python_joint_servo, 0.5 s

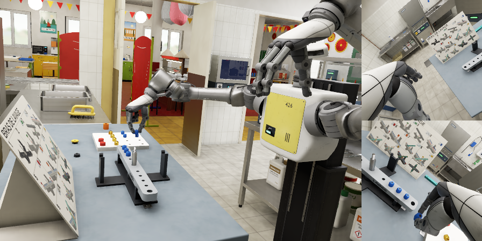R joints 64 62 -52 117 57 -81 62, 674 -217 119, -1 0 -100, 100 9 -1, 4, tips 16 35 134, 17 63 135, 7 48 70, -11 45 62. L joints 65 88 -14 111 91 -103 40, 539 438 386, 0 0 -100, -100 0 0, 104, tips 9 10 133, 25 -112 135, 7 -113 135, -11 -113 131. Torso joints 649. Base. Camera 964 911 440, -39 -89 -23, -92 38 9
right.servo_j([1.123, 1.074, -0.908, 2.047, 0.991, -1.417, 1.076])
right.gripper.move(0.004)
right.move_thumb(0.016, 0.035, 0.134)
right.move_index(0.017, 0.063, 0.135)
right.move_middle(0.007, 0.048, 0.070)
right.move_ring(-0.011, 0.045, 0.062)
left.servo_j([1.134, 1.532, -0.237, 1.942, 1.586, -1.796, 0.700])
left.gripper.move(0.104)
left.move_thumb(0.009, 0.010, 0.133)
left.move_index(0.025, -0.112, 0.135)
left.move_middle(0.007, -0.113, 0.135)
left.move_ring(-0.011, -0.113, 0.131)
torso.move(0.649)
base.move(0.000, 0.000, 0.000)

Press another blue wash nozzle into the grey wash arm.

right.servo_j([1.287, 0.802, -1.010, 1.855, 0.933, -1.488, 1.143])
right.gripper.move(0.000)
right.move_thumb(0.018, 0.055, 0.128)
right.move_index(0.021, 0.044, 0.127)
right.move_middle(0.007, 0.048, 0.068)
right.move_ring(-0.011, 0.046, 0.061)
left.servo_j([1.142, 1.531, -0.238, 1.937, 1.588, -1.801, 0.699])
torso.move(0.646)
